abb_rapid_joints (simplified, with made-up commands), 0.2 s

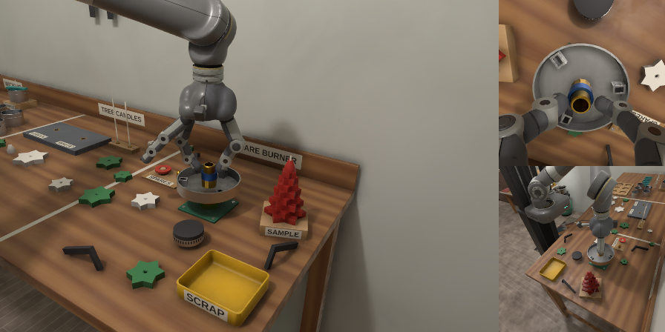R joints -42 57 -80 105 33 88 159, 580 -106 911, 0 0 -100, -50 87 0, 31, tips 0 -29 176, 30 124 157, 0 26 179, -30 125 157. Torso joints 685. Camera 65 -576 1239, 74 52 -43, 59 -80 5
MoveAbsJ [-42.1,56.8,-80.3,104.6,33.4,87.9,159.0], v10, fine, tool0;
g_MoveTo 31.4;
Set_thumb [0.0,-28.6,175.9];
Set_index [30.3,124.4,156.7];
Set_middle [0.0,26.1,178.6];
Set_ring [-30.3,125.0,156.7];
Set_torso [684.9];

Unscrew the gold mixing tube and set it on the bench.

MoveAbsJ [-42.0,57.1,-80.5,104.6,33.5,88.3,160.3], v10, fine, tool0;
g_MoveTo 32.1;
Set_middle [0.0,26.2,178.5];
Set_ring [-30.3,126.1,156.2];
